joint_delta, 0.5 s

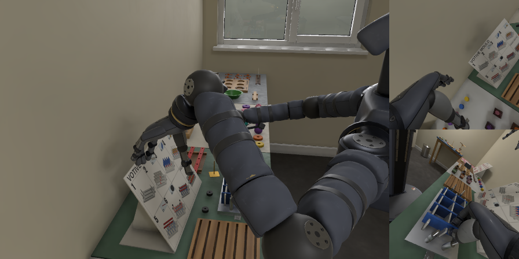R joints 61 38 -73 64 114 -80 -91, 529 -193 77, -9 9 -99, -31 94 11, 0, tips 15 38 125, 16 54 126, 7 43 70, -10 40 62, -22 40 57. L joints 92 85 -59 116 86 -88 30, 450 399 426, 0 0 -100, -100 0 0, 96, tips 15 12 123, 21 -106 124, 4 -106 125, -13 -107 122, -28 -104 102. Torso joints 753. Base. Camera 42 937 813, 48 -78 -41, -85 -52 -1

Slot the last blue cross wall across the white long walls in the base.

R499509483550444541502500t502508498i501492497m500501496r500502497l500501497
